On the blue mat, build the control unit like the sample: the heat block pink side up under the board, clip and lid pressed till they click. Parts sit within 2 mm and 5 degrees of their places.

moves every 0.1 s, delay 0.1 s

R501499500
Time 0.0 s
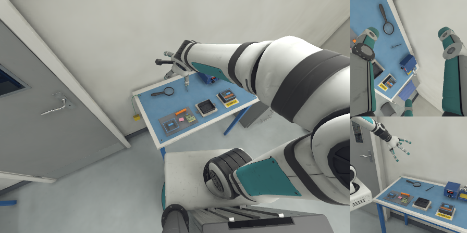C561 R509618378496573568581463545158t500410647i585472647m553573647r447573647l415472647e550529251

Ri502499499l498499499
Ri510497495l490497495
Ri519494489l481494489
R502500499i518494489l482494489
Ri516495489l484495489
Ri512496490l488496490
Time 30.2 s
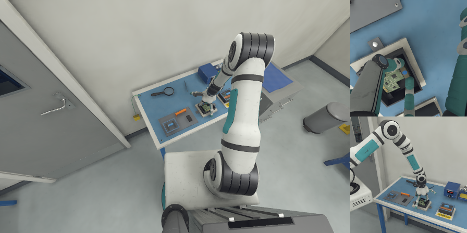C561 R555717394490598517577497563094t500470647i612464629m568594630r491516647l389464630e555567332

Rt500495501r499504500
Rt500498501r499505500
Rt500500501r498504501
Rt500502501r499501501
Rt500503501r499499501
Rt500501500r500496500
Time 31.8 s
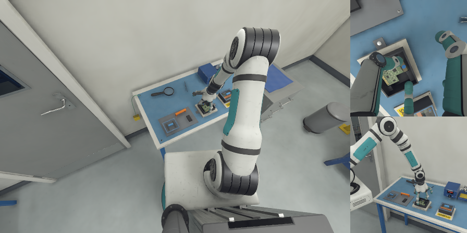C561 R552708393493597521572490569078t500469647i575475647m546564647r482525647l425475647e552560327

R488491494507486491500i490503500m493491500l495499500
R488493493508486492500i489503500m493491500
R487494492507485493500i489504500m493491500l498499500
R487495492506485494500i489504500m493490500
R486496492506484494500i489504500m493490500
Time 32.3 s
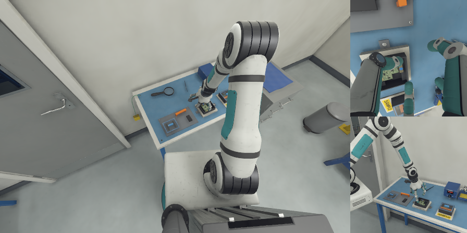C561 R545705390499594533547471583067t500469647i560481647m536550646r482525647l420474646e546555323

R484495492505484495500i489504500m493490500
R482495491503483496500i488504500m493490500
R481497490501483496500i489503500m493490500
R480498490501483495500i489503500m493491500
R480498490501483495500i489503500m493491500
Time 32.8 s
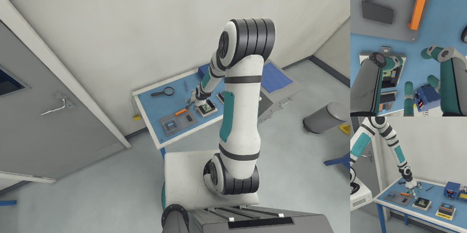C561 R535703385497593538515463592055t500469647i544486647m526536646r482525647l420474646e541552320

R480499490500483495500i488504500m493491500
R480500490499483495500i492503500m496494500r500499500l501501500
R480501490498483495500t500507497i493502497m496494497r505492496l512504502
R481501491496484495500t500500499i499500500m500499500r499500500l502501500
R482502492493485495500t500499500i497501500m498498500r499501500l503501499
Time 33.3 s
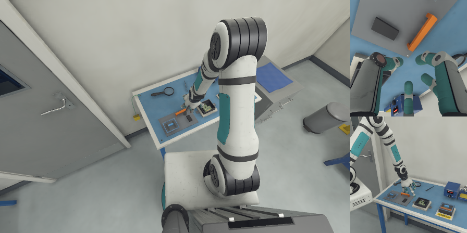C561 R524704380494594533481466592041t500473645i531490645m519526645r484521645l426476648e536552318

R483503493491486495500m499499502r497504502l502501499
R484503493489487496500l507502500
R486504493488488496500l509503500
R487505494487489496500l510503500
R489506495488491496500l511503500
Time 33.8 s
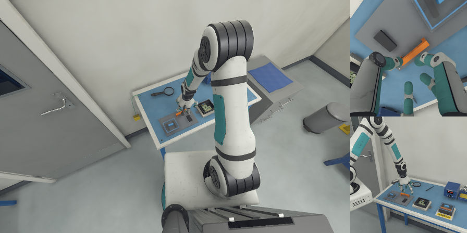C561 R516706376497599511457488590046t500469646i530490646m518525647r482525647l434479647e530555321

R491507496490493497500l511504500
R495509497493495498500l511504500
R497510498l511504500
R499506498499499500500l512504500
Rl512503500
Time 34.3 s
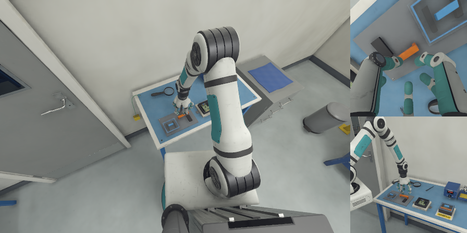C561 R513711375500600501450500586046t500469646i530490646m518525647r482525647l448483647e527560324

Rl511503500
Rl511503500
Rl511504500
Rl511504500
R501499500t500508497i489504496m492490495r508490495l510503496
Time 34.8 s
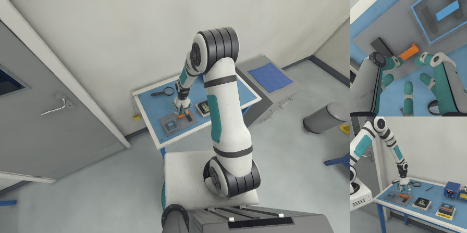C561 R513711375500600500449500586046t500469646i530490646m518525647r482525647l466489647e527561325

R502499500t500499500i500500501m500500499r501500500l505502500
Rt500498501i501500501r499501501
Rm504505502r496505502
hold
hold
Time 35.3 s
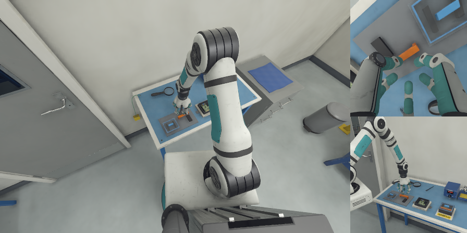C561 R513711375500600500450500586046t500469647i529491647m518525646r482525647l470491647e527561325

R505499493
R510500488
R511502486
R510504487499500500500
R507507491
